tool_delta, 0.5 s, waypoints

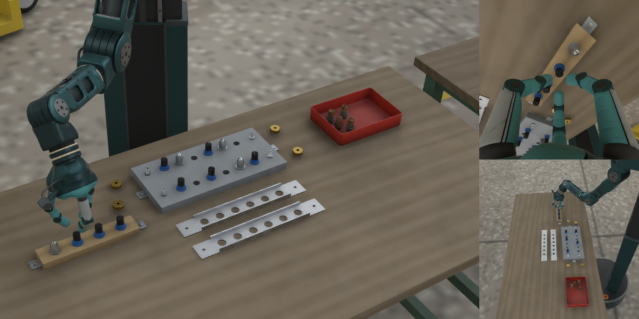R -295 1149 1215, 1 100 0, -60 0 80, 26, tips 0 -21 153, 19 11 152, -18 11 152. Base. Camera 1229, 2 63 78, 100 -4 0

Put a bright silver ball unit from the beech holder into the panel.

R555500505500501510499t500500500i499500500m500500500 B500500500
